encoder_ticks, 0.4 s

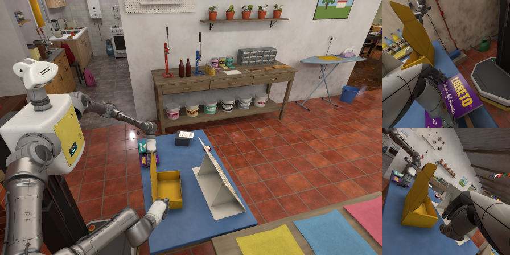R joints 28 76 -59 122 107 -5 -46, 517 -225 942, 25 42 -87, 46 74 49, 17, tips 17 38 133, 24 69 135, 6 74 135, -12 24 95. L joints 7 57 -30 110 86 -65 -53, 417 316 810, -14 -2 -99, -16 99 0, 98, tips 9 8 134, 25 -106 136, 7 -106 135, -11 -113 131. Torso joints 833. Base. Camera 570 -867 1821, 11 83 -54, 99 -13 0
2366,2911,1377,3441,3263,1991,1529,17,17,38,133,24,69,135,6,74,135,-12,24,95,2122,2696,1709,3300,3027,1310,1443,98,9,8,134,25,-106,136,7,-106,135,-11,-113,131,833,0,0,2048

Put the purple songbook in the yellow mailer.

2365,2911,1378,3441,3263,1990,1528,17,16,39,133,24,68,135,6,74,135,-12,24,96,2126,2709,1718,3324,3034,1303,1464,81,9,-8,136,25,-100,137,7,-103,135,-11,-110,132,833,0,0,2048
